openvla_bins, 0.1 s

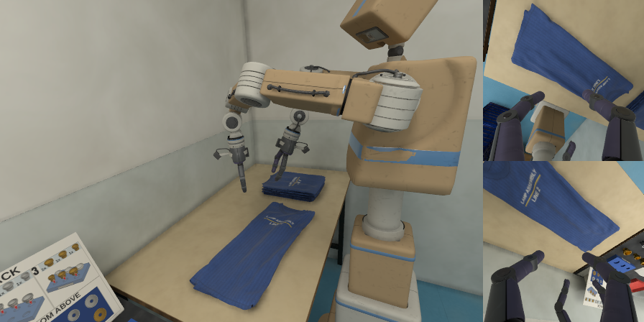R 132 48 960, -32 90 31, 4 34 -94, 60, tips 0 -39 146, 0 38 146. L 8 83 912, 16 93 33, -5 -33 94, 60, tips 0 39 146, 0 -38 147. Base. Camera 692, -9 -95 -31

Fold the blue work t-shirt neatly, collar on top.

125 129 123 126 131 130 122 128 128 128 128 128 128 129 125 131 128 132 128 122 128 128 128 128 128 128 128 128 128
